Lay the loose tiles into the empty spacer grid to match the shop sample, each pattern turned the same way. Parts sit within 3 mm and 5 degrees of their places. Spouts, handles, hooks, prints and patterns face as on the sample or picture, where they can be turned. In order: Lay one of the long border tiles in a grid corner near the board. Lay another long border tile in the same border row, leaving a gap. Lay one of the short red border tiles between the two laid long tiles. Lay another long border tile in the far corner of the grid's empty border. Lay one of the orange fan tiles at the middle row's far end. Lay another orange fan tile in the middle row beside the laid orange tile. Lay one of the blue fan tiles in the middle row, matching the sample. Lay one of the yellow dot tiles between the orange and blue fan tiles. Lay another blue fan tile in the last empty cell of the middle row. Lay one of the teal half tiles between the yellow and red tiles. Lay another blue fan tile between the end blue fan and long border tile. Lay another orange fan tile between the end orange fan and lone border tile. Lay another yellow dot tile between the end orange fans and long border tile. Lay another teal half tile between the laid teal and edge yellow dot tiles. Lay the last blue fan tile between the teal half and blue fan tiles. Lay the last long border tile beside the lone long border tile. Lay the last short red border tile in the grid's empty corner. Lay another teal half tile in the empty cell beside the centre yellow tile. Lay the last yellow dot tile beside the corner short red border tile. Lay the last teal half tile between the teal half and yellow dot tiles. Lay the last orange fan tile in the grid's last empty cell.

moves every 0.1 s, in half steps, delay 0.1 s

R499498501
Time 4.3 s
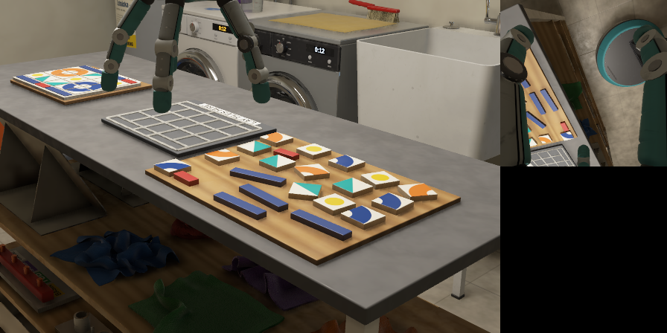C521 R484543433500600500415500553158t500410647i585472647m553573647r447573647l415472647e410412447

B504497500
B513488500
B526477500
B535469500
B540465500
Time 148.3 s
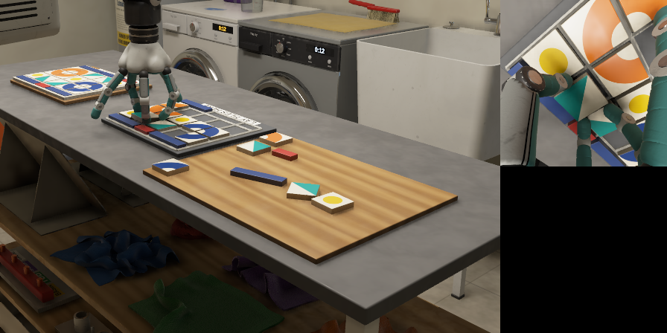C521 R446599590500600500565500424051t500466647i602467638m519528647r481528647l398467638e428451537

Rt500496500i502499498m503503500r497503500l497499498
Rt500495500m503504500
Rm503504500
R500496497m503503500
R500484497t500499499i501500500
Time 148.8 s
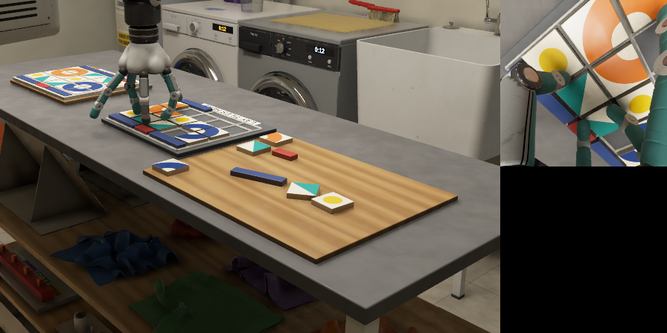C521 R446599589500600500565500424060t500462647i604466636m522531647r478530647l396466636e428451537

R501474496t500500499i503499498m500499500l498499498
R503474486500498500500t500501500i505499496m499498500l495498496
R509482472i506498495l494498495
R516486453500498500500t500501500i506498495l495498496
R520488435500498500500t500501500l496499497
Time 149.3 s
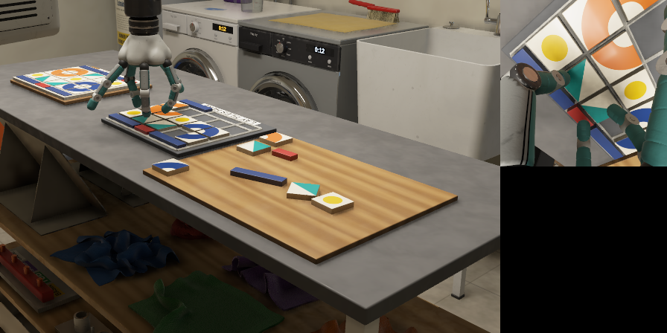C521 R447594586500600500566500425060t500462647i609464632m522531647r478530647l391465632e428446534

R525490417l497499498
R528492406500498500500i501500499
R531496400500496500500m500499500
R531496400
R529498401500498500500
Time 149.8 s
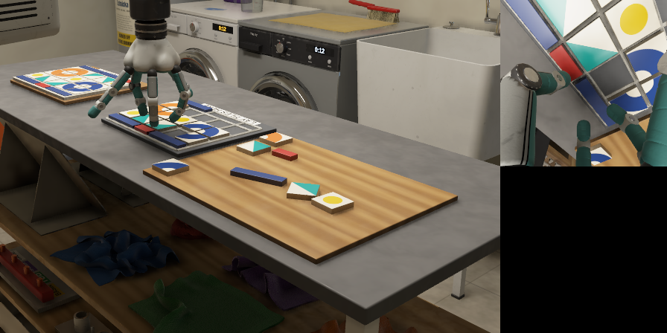C521 R454593563500600501568501427059t500463647i612463629m522530647r478530647l387463629e434438526

R529502401499498499500
R531504403499496499500
R531504403
R528506408500498500500
R523508418500498500500
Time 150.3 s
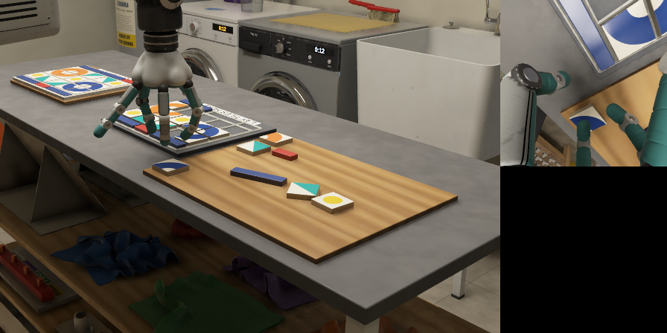C521 R462594537500600501570500428058t500463647i612463629m522530647r478530647l387463629e443433515

R519508437
R513508453499498499500
R507506470
R504504484
hold
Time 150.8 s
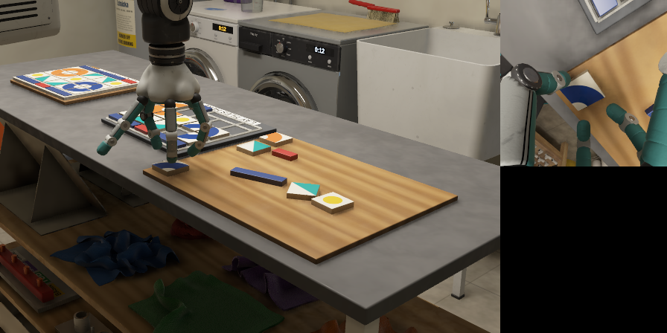C521 R466596525500600501571500429058t500463647i612463629m522530647r478530647l387463629e450434509

hold
R500498497
hold
R500500497
R499514496501506501500
R499528493501510501500
